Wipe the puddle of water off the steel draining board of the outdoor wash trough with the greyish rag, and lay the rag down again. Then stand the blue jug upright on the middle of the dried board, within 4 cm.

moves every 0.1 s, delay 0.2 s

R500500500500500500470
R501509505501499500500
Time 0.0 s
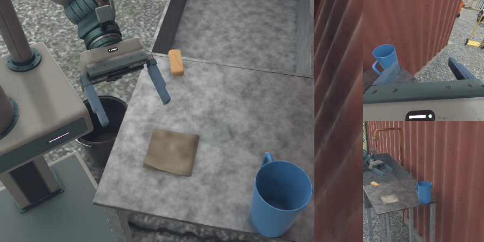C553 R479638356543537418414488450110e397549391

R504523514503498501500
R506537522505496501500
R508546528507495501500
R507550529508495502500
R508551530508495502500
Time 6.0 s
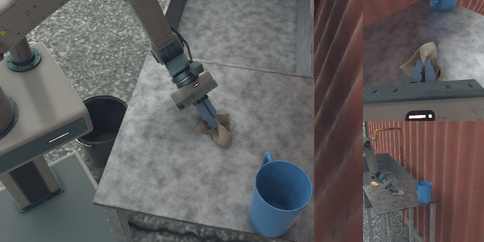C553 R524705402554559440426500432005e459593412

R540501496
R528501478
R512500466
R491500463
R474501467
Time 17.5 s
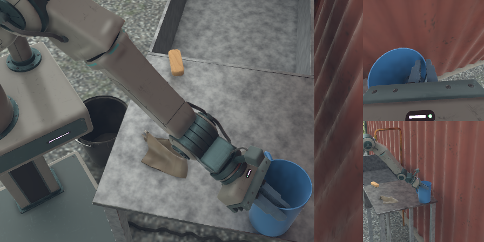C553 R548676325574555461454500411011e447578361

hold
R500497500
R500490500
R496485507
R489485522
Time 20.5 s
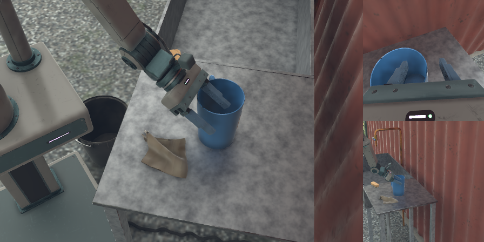C553 R521676382575556464454504411070e438566389

R491465504
R489458505
R489459505
R491464505
R494475503
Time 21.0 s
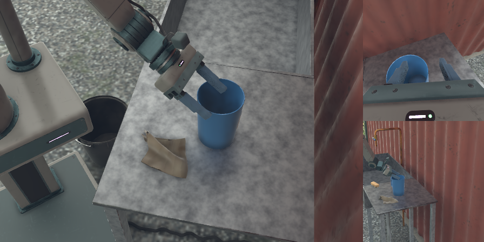C553 R517662384575556464454504411070e426559390

R498488502
hold
hold
hold
hold
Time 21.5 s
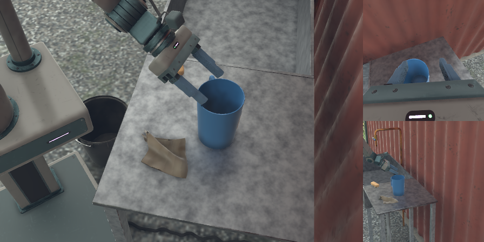C553 R515654385574556464454504411070e416554390

hold
hold
hold
hold
hold
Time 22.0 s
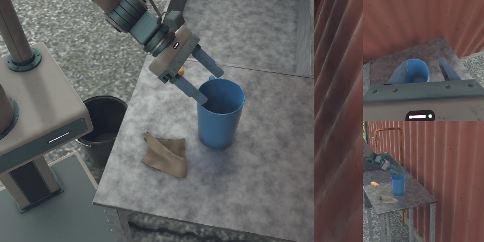C553 R515654385575556464454504411070e416554390

hold
hold
hold
hold
hold
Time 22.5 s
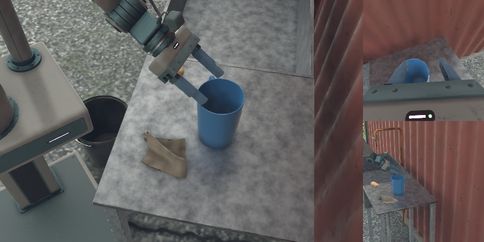C553 R515654385575556464454504411070e416554390

hold
hold
hold
hold
hold
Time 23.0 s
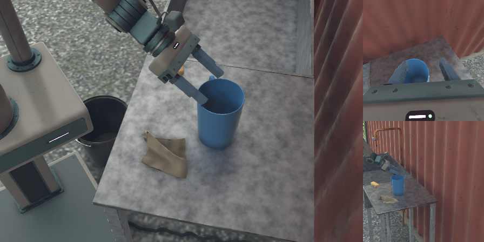C553 R515654385575556464454504411070e416554390

done
